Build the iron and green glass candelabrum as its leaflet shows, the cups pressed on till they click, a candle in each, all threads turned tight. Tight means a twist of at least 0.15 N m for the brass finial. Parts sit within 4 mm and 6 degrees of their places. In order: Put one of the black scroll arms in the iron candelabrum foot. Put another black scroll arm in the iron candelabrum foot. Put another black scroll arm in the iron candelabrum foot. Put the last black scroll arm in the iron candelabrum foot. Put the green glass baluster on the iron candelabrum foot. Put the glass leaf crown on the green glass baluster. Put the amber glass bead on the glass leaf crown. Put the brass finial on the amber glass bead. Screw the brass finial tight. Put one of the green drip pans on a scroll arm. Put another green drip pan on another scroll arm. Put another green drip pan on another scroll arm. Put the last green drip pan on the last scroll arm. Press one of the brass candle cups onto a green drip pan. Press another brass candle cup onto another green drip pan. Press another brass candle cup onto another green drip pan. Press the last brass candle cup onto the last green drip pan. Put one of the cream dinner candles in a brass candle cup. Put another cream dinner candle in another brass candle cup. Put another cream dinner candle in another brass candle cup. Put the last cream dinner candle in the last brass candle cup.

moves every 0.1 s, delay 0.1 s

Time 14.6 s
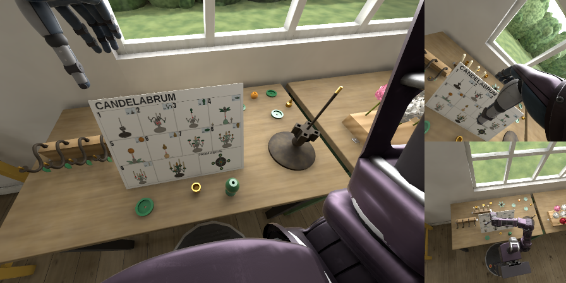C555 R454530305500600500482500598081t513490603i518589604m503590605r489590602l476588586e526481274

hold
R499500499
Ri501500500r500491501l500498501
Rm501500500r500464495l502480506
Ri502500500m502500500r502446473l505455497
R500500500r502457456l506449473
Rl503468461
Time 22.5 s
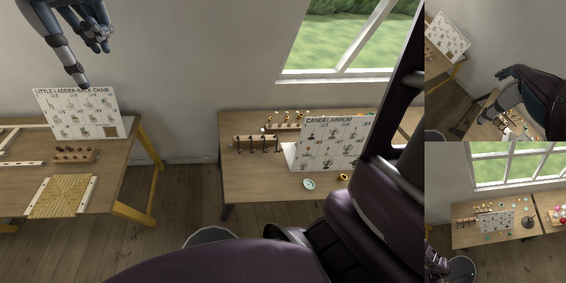C555 R454530305500600500482500598081t513489603i520589604m505590605r492534555l482532551e530481275

B502539505
B501531504
B501521503
B500510502
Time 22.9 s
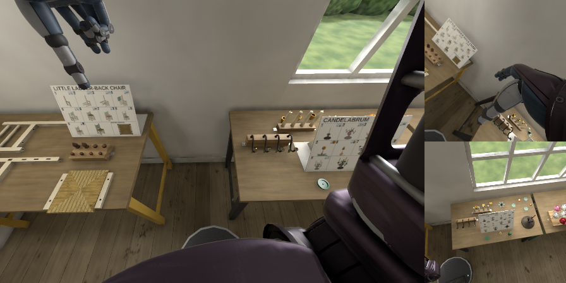C555 R454530305500600500482500598081t513489603i520589604m505590605r492534555l482532551e529481275

hold
hold
hold
hold
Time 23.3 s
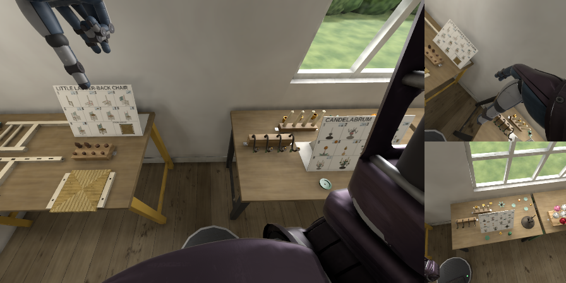C555 R454530305500600500482500598081t513489603i520589604m505590605r492534555l482532551e526481274

hold
hold
hold
hold
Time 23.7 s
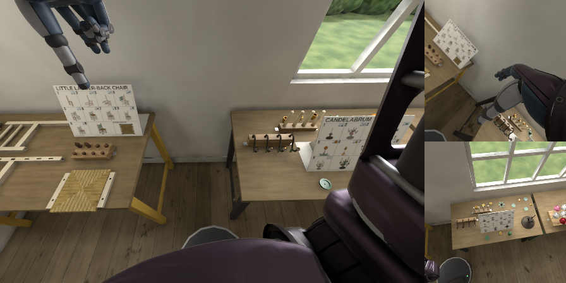C555 R454530305500600500482500598081t513489603i520589604m505590605r492534555l482532551e527481274

hold
R498501499499500502500
R495504499496501505500
R491507499492503509500
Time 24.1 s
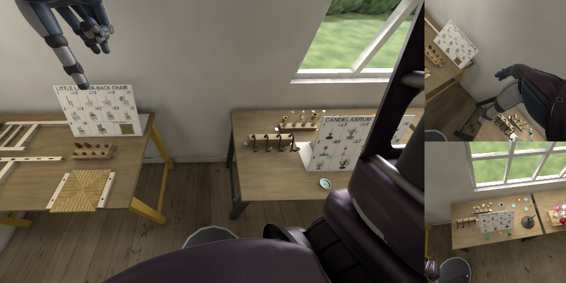C555 R453530305498600499482501598081t513489603i520589604m505590605r492534555l482532551e526481275

R487510499487505514500
R484512499482508519500e508513526
R481514499477510524500e511518533
R479513499472514527500e514523537
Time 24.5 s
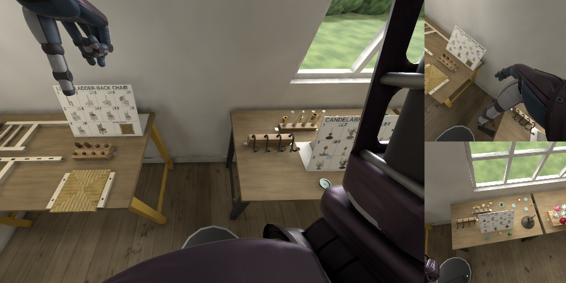C555 R448534304478596482488516598081t513489603i520589604m505590605r492534555l482532551e528484281

R478511499466517530500e515528539
R478508501460521531500e518534541
R479504505454525533500e520541543
R482501512447529532500e522547542
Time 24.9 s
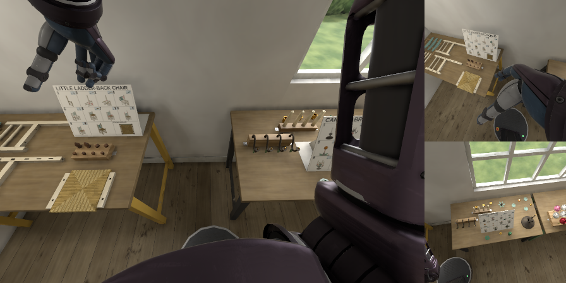C555 R439537303442570457495549587081t513489603i520589604m505590605r492534555l482532551e534494295

R488499521441532532500e525554540
R495500531435534530500e527561537
R503503541430535529500e530565531
R512510551425536528500e532571525
